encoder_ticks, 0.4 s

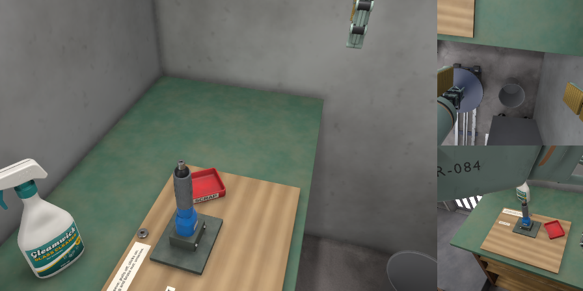R joints 43 17 102 0 62 -43, 513 -456 406, 0 0 -100, 0 -100 0, 176. Torso joints 148. Camera 555 454 727, 25 -74 -62, -95 -32 0
2541,2236,3204,2048,2753,1555,176,148

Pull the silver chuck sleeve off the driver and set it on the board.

2454,2228,3224,2048,2740,1642,176,148
